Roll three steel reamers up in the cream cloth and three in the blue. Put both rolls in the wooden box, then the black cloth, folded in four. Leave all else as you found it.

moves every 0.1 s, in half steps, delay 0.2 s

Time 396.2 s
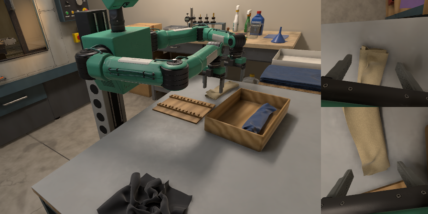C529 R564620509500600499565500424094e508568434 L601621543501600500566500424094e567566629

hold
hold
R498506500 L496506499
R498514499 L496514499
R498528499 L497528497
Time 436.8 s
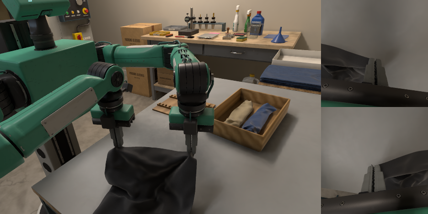C529 R462596376500600500599500485002e406559304 L515598369501600500599499485002e513555461

R481446496500476500500e483466498 L483446543500476500500e510472533
R483448496500476502500e483464498 L481446541500476500500
R482446494500474502500e479456499 L479446542500474500500
R482448494500474500500e479464499 L477448542500474502500
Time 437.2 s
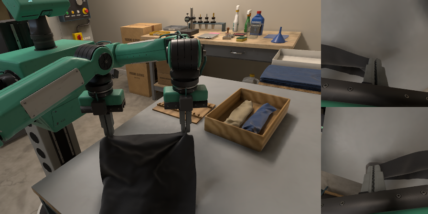C529 R458586375500600500600500502002e402549303 L512588376501600500600499501002e515548469

R485450495500476500500e480464501 L477450542500476502500e503466532
R486452495500476500500e480460503 L477452540500476500500e498450535
R486450495500474500500e482466502 L475452543500474500500e498454535
R487454497500476500500e484470504 L473454541500474502500e499470529
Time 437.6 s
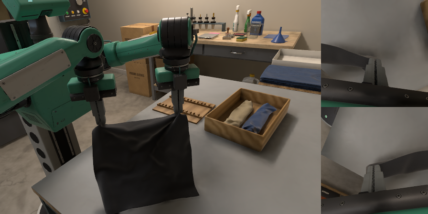C529 R454575373500600500598500521002e397540303 L507577385501600500598499520002e516540477

R489456496500476502500e483466506 L475456541500474502500e495460532
R491456496500474502500e485470506 L472456539500476500500e490448535
R491458496500474500500e487472505 L470456540500476500500e489456533
R491460496498476500500e485470506 L468458540500474500500
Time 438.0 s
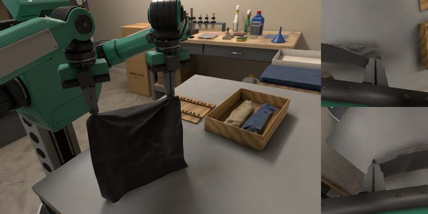C529 R452565372499600500592501539002e393533304 L502567393500600500592500539002e515530485

R493460497498476500500e489474507 L470462540500474500500
R496462499500474500500e489476507 L470464538500476502500
R496464499500474500500e487474507 L468464538500476502500
R496468499500476500500e491478506 L466466537500474500500
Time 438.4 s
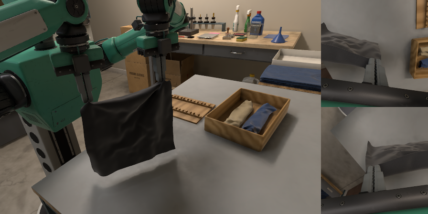C529 R450557371500600500583501556002e390527305 L496559401501600500583499556002e513524491

R496470499500474500500e491480506 L464468537500474500500
R496472501500474500500e490478509 L463472535500474500500
R499474502500476500500e496484507 L463476534500476500500
R499478502500478500500e503492505 L466480531500478502500
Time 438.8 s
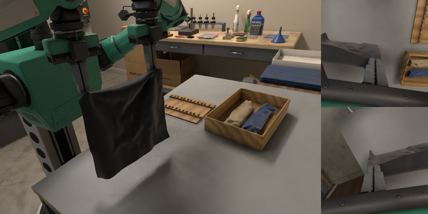C529 R450550370500600500571500571002e387521307 L488552409501600500571500570002e511518497

R499484502500480500500e499488504 L472484527500480502500
R500490500500486500500e493484506 L480490519500486500500
R498492500500492500500e493486506 L486492511500492500500
L493496506
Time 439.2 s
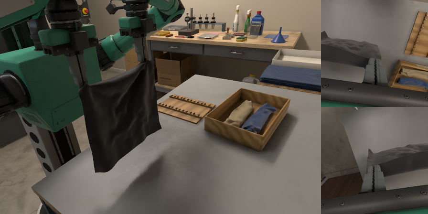C529 R450546370500600500559500581002e386518308 L482548415501600500559500581002e509514501

hold
hold
hold
hold
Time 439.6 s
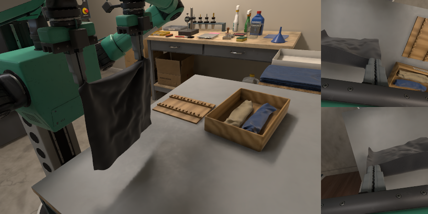C529 R450546370500600500557500582002e385517308 L481548416500600500557500582002e509514501

hold
R499498504
hold
hold
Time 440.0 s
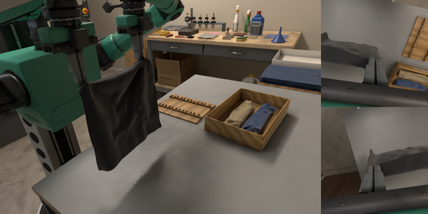C529 R450546370500600500557500582002e385517308 L481548416500600500557500582002e509514501

hold
hold
hold
hold
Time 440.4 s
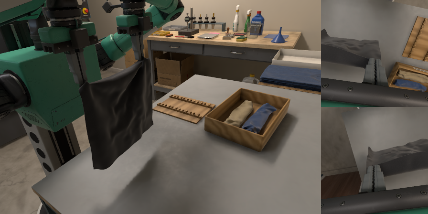C529 R450546371500600500557500582002e385517309 L481548416500600500557500582002e509514501

hold
hold
hold
hold
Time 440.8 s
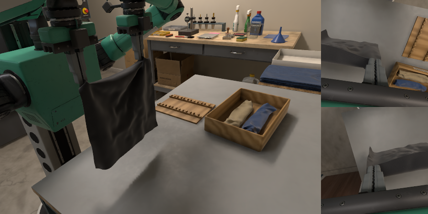C529 R450546371500600500557500582002e385517308 L481548416500600500557500582002e509514501

hold
hold
hold
hold
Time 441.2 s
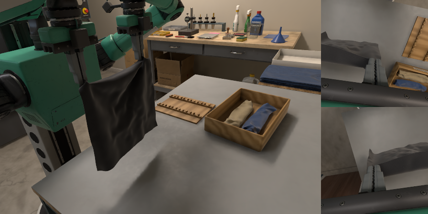C529 R450546371500600500557500582002e385517308 L481548416500600500557500582002e509514501

hold
hold
hold
hold
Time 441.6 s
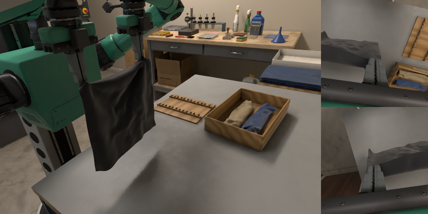C529 R450546371500600500557500582002e385517308 L481548416500600500557500582002e509514501

hold
hold
hold
hold
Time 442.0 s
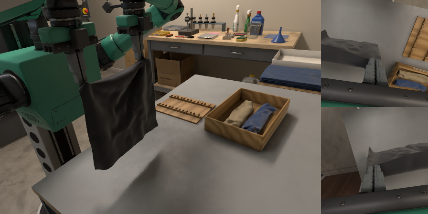C529 R450546371500600500557500582002e385517308 L481548416500600500557500582002e509514501

hold
hold
hold
hold
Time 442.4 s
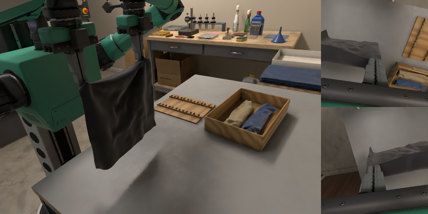C529 R450546371500600500557500582002e385517308 L481548416500600500557500582002e509514501

hold
hold
hold
hold
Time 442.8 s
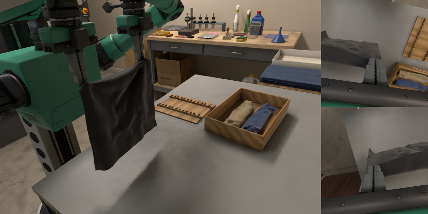C529 R450546371500600500557500582002e385517308 L481548416500600500557500582002e509514501

hold
R498506500 L499506502
R500516500 L499516502
R501530498 L502530500
R503542497 L506542499
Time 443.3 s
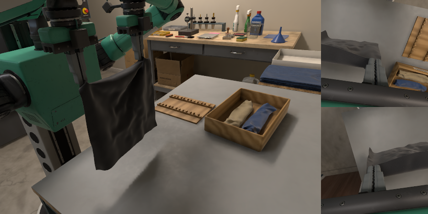C529 R450548370500600500557500582002e385518308 L481549416500600500557500582002e509515502

R508550492 L511552495
R516552488e506524490 L517552492
R524550482e508522492 L525550486
R532544478e513522493 L532544480
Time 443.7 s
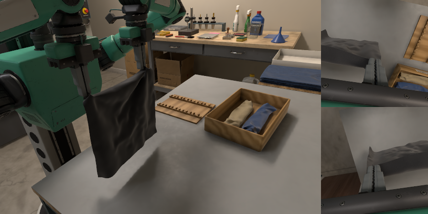C529 R452556369500600500557500582002e386523306 L483559415500600500557500582002e512520501

R535542475 L537542475
R539540474 L539540472
R541538472 L541538472
R541538472 L543538471498498499500e506522482
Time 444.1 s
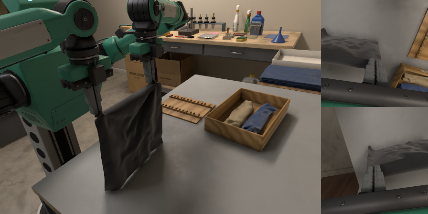C529 R460568363499600500557500582002e389528304 L491570409500600500558500582002e515526498

R541538472 L543538471e506520480
R541538472 L543536471
R541538472 L543536473
R541540472e523518503 L543540473
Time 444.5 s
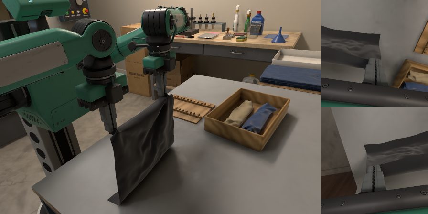C529 R468575357499600501557500582002e393533304 L500577403500600500557500582002e516531494

R541538472e521514503 L541538472
R539536472 L539538474
R539536472 L539536474
R539540474 L539540474
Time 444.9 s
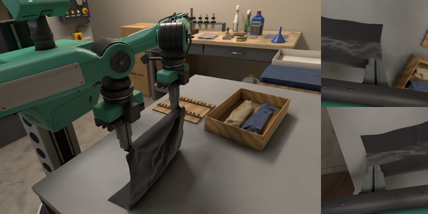C529 R479585350499600501557500582002e397537304 L510587396500600500557500582002e518536489

R537538475 L539538474
R535536475 L538536477
R534534478 L534534478e499520469
R532536478 L534534478e497516470
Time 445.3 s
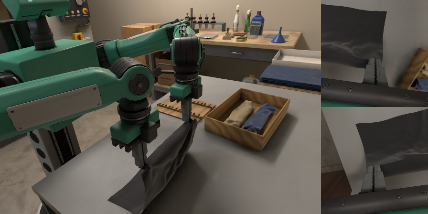C529 R487594344499600501557500582002e402542304 L519596390500600500557500582002e518542484

R528530479 L530530480
R525526484 L523526484
R518516490 L516518490
R509510494498498500500 L511508495
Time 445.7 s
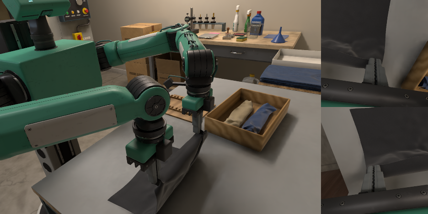C529 R494601339500600501557500582002e406545305 L525603385500600500557500582002e518546479

L504502499
hold
hold
hold
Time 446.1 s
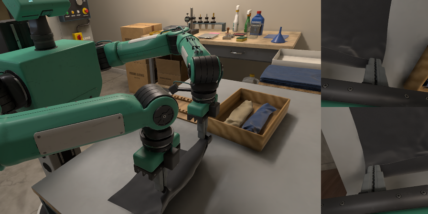C529 R495603338499600500557500582002e407546306 L527604384500600499557500582002e518547478

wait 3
R495498505 L495498505
R490498509 L488498509
R478498513 L477498516
R470498520 L468498520
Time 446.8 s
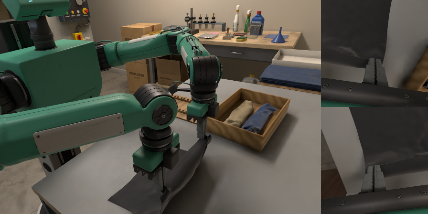C529 R495603339499600500557500582002e407546306 L526604385500600499557500582002e518546479

R461500526e480492492 L461502526502498500500
R455504527500498500500e477496491 L456504529
R453508528e477504489 L452508530500498500500
R453512528e479510489 L452512530
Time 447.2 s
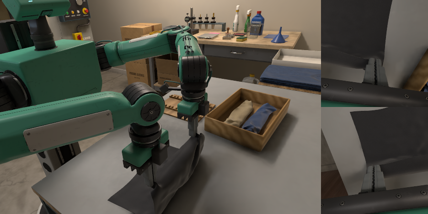C529 R486604344500600500556500583002e402545304 L516605390501600500556500583002e519546483

R453518528500498500500e479506491 L452518530500498502500
R453522528 L453524528
R455526527 L453528528
R457530527500498502500 L455532527500498500500e503506512
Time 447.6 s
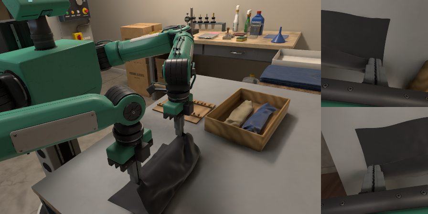C529 R476608350500600499555500583002e396546301 L506610396501600500555500583002e520547488

R460534524 L459536526e502508510
R464536521 L462536523
R469536518 L470538520
R473536517500498500500 L475538516500498500500
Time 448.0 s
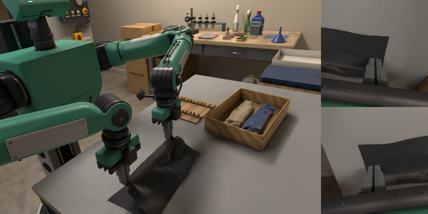C529 R469615354500600500555500584002e393550299 L498617401501600500555500584002e521549491

R478536513 L478534513
R484530510 L482530510
R489520507 L488522509
R493512506 L493512506
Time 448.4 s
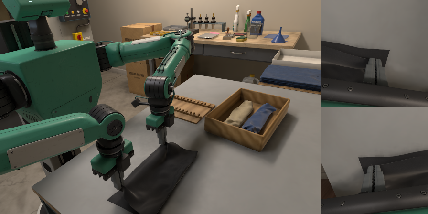C529 R464623356500600500554500584002e392553298 L494624403501600500554500584002e521553491

R497504503 L497504503
hold
hold
hold
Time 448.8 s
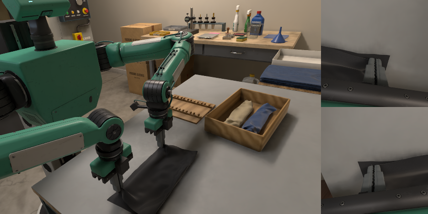C529 R463625357500600500554500584002e392554298 L493626404501600500554500584002e521554491

R499498502
R499500502 L499500502
R499504502 L497504503
R496510501 L497510503
R496516501 L496514501
R496516501500500500510 L497514503500500500510
R496512499500500500505e502500501 L497510505500500500505
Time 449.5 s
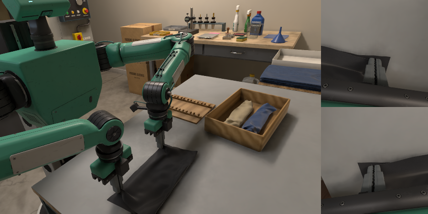C529 R463627357499600500554501584002e392556298 L492629404500600500554500584002e522555491

R495504495500500500512 L500504508500500500508
R492498494 L505500513
R489498490500500500520 L508498515500500500520
R489498488 L508498515
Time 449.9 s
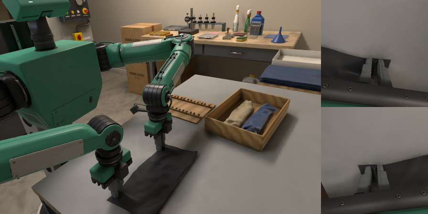C529 R462629355499600500554500584029e391556298 L493630406500600500554500584028e522556492

R491496488500500500510 L508496515500500500510
R491490490 L507490513
R494478493 L505480511e500486508
R495466497 L502468508e500480508
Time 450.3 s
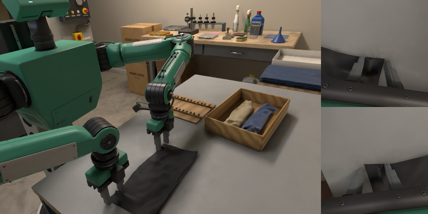C529 R460628352499600500554500584043e387556297 L495629408500600500554500584043e522556495

R498462500 L501464504e499482506
R498472500 L499472504e499490504
R498482500 L499482502e498492500
hold
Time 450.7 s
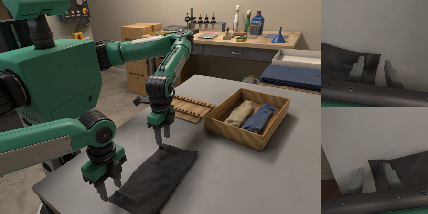C529 R460621352499600500554500584043e385552297 L495623409500600500554500584043e522552497

R499496502
L500498502
hold
R500498502500502500500
R504498499500508498500 L498498500
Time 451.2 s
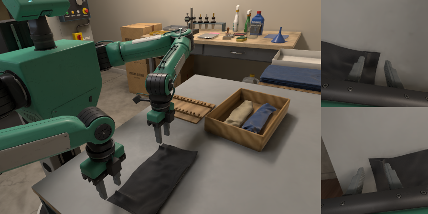C529 R460620352499600500554500584043e385552297 L495622409500600500554500584043e522551497

R508496498500516498500
R511494495500526500500 L496498499
R515494494500532500500 L496496499
R517494494498536500500 L496496499
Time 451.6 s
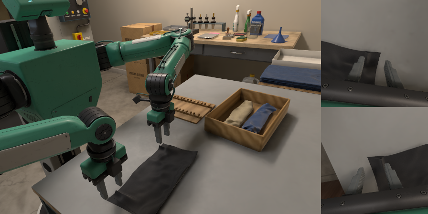C529 R461620351500600500563500577043e386552297 L495622408500600500554500584043e522551496

R517494494498538500500 L496496501
R519494491500538498500 L496498501
R519494491500538498500 L496498499
R519492491500538500500e514490505 L494496499
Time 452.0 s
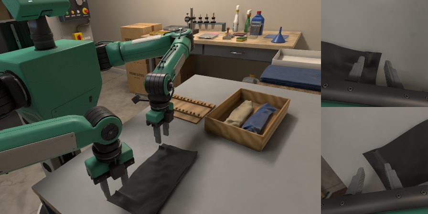C529 R466619349500600500584500554043e388552298 L494622408500600500554500584043e522551496

R519492493500538500500
R517492494500538500500 L496496501
R517494494500538498500 L496498499
R519494491498538499500 L496498499
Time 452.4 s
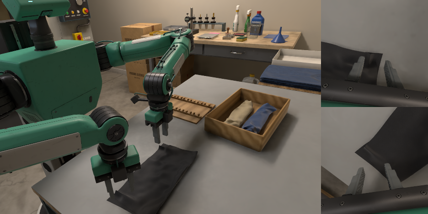C529 R469618347500600500595500531043e390550298 L494621408500600500554500584043e521551495

R519494493498538500500 L496496499
R518494496500538500500 L496496499
R518494496500538498500 L496496499
R518496498500538498500 L494498499
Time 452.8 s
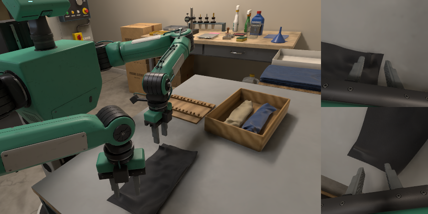C529 R474617346500600500600500502043e393550299 L493621407500600500554500584043e521551494

R521496501500538500500 L494496499
R522498505500538500500e527494510
R522498505500536500500e525490510 L496496501
R520498506500538498500 L496498499
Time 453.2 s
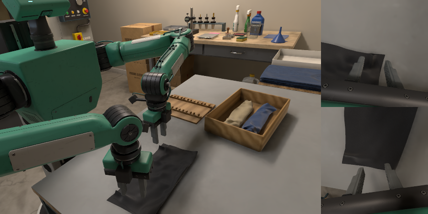C529 R479617345500600500596500471043e397549301 L492621407500600500554500584043e521550494

R520498506498538499500 L493498497
R522498505498538499500 L493496497
R522498505500538500500 L493496496500498500500
R522498505500538500500 L491498490
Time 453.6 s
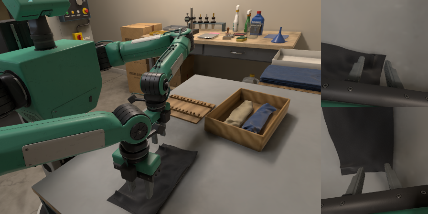C529 R484617346500600499583500445043e401548302 L491620406500600500554500584043e521550493

R522498505500538498500 L489498486500498500500
R522498505500538498500 L488498484500498500500
R520498506500538500500 L488498484500498500500
R520498506500538500500 L488498484500496500500
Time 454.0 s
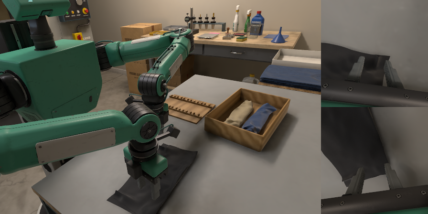C529 R488617347500600500564500423043e405548304 L489620402500600500553500585043e521550489

R520498508500538498500e524494513 L488498484
R521498511500538498500 L486500485498498500500
R518500516500536500500 L486500485498498500500
R517502521500536500500 L488498482500498500500
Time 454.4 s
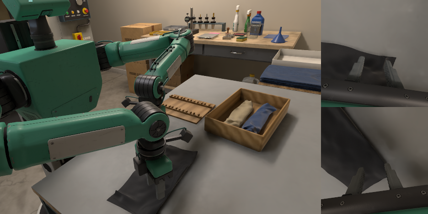C529 R493617348500600500543500410043e409547307 L487620399500600500551500586043e520550485

R519500518498536500500 L487498480
R517500521498536499500 L486500477
R518502523500538498500 L486500475
R518502523500538500500 L485500473e490496467
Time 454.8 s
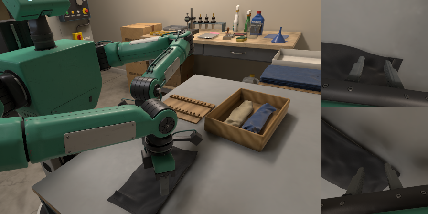C529 R497617353500600499513499401043e415547310 L484621394500600500550500586043e519551480

R517500521500536500497 L484500475e491498469
R517500521500536498497 L483500473
R519500520500536498500 L483500473500498500497
R518502523500536500500e527498520 L486500475
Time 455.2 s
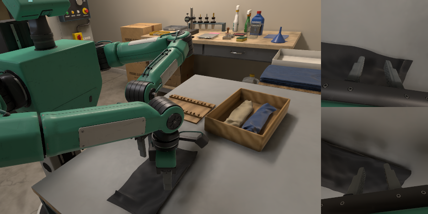C529 R501618357500600500489500401040e419546313 L481621388500600500550500586043e517550473

R516504523500534500500e525494521 L488502476
R511504522500532498500e520498516 L491504478
R507506521500530498500 L493504481
R503510520500524500500 L497506488
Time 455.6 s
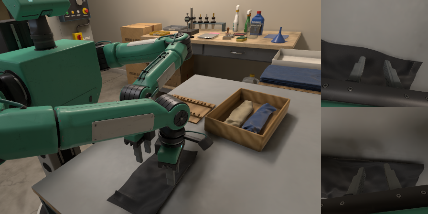C529 R505619362500600500461500408040e424545316 L478622382500600501550499587040e515551467

R500512518500518500500 L500506492
R499508513500512500500 L501504496
R497502507 L500502498
hold
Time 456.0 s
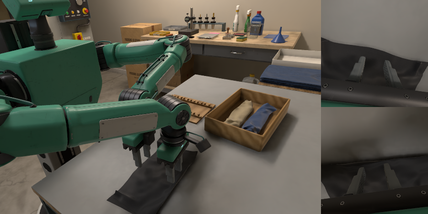C529 R505622365500600500450500413040e426546318 L479623380500600501550499587040e514552465

R499498502
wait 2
R499504502 L499504502
R498510500 L500510500
R498520500 L500520498
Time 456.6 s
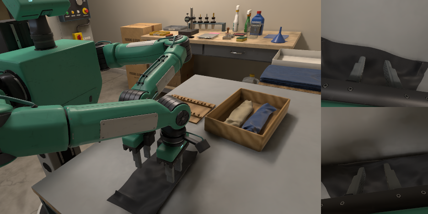C529 R505622365500600500450500413040e426546318 L479624380500600500550500587040e514553464

R498524499 L500524498
R498520500 L500520500
R498512500 L500514500
R498506500
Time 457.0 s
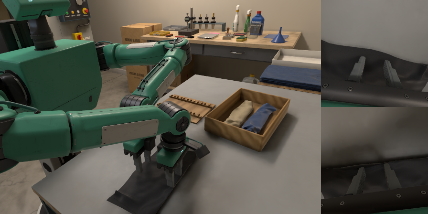C529 R505627364500600500450500413040e426549318 L479628380500600501550499587040e514556464

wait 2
R499498502
L499500502
R499500502 L499502502
R499504502 L499504502
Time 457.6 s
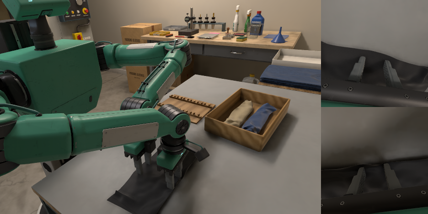C529 R505628364500600500450500413040e426549318 L479629379500600500550500587040e514556463

R499506502 L499506502
R498506500 L498506500
R498506500 L500504500
R498506500500500500492 L500506502500500500492
